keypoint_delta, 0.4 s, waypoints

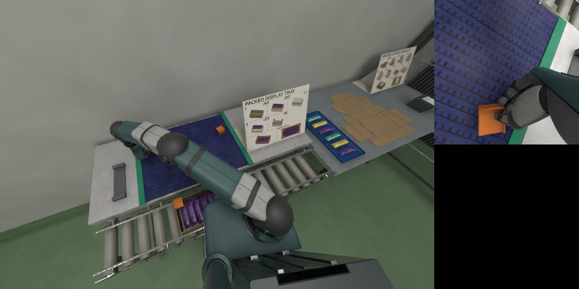R -407 718 441, -7 80 60, 10 60 -79, 6, tips 15 35 124, 21 59 125, 4 53 125. Base. Head -7 56. Camera 1607, 0 83 56, 100 0 0

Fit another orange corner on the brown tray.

R500497500500504495499497504t501506498i500497499m500499499 B500500500
